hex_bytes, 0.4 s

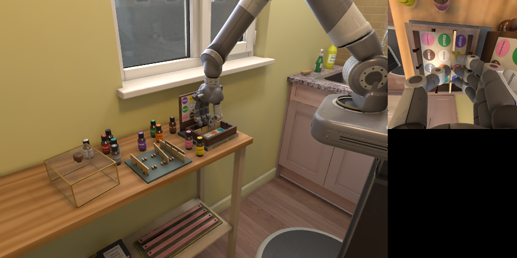R 59 471 1002, -6 100 6, -67 -9 74, 6, tips 0 -15 175, 30 15 177, 0 14 177, -30 15 177. Base. Camera 543, 0 45 89, 100 1 0

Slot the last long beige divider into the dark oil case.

95E78D5BB81E83D4E9F118007EE807800800800800800800800800800800800800
